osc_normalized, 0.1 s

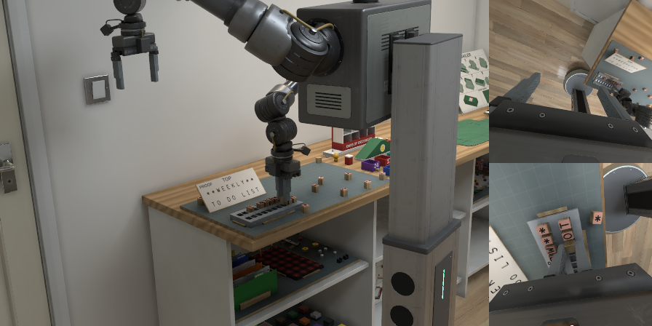R 381 -99 62, 0 0 -100, -98 18 0, 19. L 563 289 472, 0 0 -100, 0 -100 0, 110. Base. Camera -715 1408 750, 61 -74 -30, -78 -63 -4

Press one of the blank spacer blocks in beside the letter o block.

[0.002, 0.005, -0.020, 0.000, 0.000, 0.000, 0.82, 0.000, 0.000, 0.000, 0.000, 0.000, 0.000, -1.00, 0.000, 0.000, 0.000]
